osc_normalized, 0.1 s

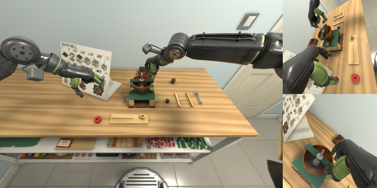R 537 -33 183, -6 23 -97, 96 29 1, 19, tips 17 23 106, 17 71 108, 6 44 74, -10 40 66, -22 39 59. L 415 223 193, 0 0 -100, -52 85 0, 70, tips 15 -6 124, 23 -91 126, 6 -91 125, -10 -40 66, -21 -39 59. Base. Head 0 46. Camera 104 2 497, 70 0 -72, 0 -100 0

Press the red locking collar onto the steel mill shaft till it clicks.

[-0.049, -0.086, 0.028, -0.026, -0.014, 0.102, 0.60, 0.000, 0.000, 0.000, 0.000, 0.000, 0.000, 0.000, 0.000, 0.000, 0.000, 0.000, 0.000, 0.000, 0.000, 0.000, -0.041, 0.028, -0.139, -0.002, -0.006, 0.072, -0.35, 0.000, -0.018, 0.000, 0.000, -0.011, 0.001, 0.000, -0.015, 0.000, 0.000, 0.000, 0.000, 0.000, 0.000, 0.000, 0.000, 0.000, 0.000, 0.000, 0.000]
